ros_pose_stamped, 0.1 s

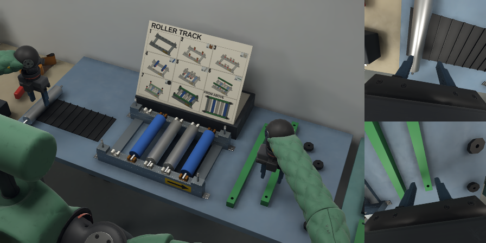R 645 -502 87, 0 0 -100, 3 -100 0, 46. L 627 445 90, 0 -1 -100, 0 -100 1, 57. Base. Camera -390 -682 1322, 65 32 -69, 43 -90 -1
right_pose: {position: {x: 0.6451, y: -0.5024, z: 0.0872}, orientation: {x: 1.000, y: 0.016, z: 0.001, w: 0.001}}
right_gripper: {position: 0.0460}
left_pose: {position: {x: 0.6267, y: 0.4452, z: 0.0904}, orientation: {x: 1.000, y: 0.002, z: 0.001, w: 0.003}}
left_gripper: {position: 0.0574}
base: {forward: 0.0000, left: 0.0000, turn_left: 0.000}

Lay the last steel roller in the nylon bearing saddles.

right_pose: {position: {x: 0.6449, y: -0.5018, z: 0.0871}, orientation: {x: 1.000, y: 0.016, z: 0.001, w: 0.001}}
left_pose: {position: {x: 0.6249, y: 0.4748, z: 0.0887}, orientation: {x: 1.000, y: 0.002, z: 0.002, w: 0.001}}
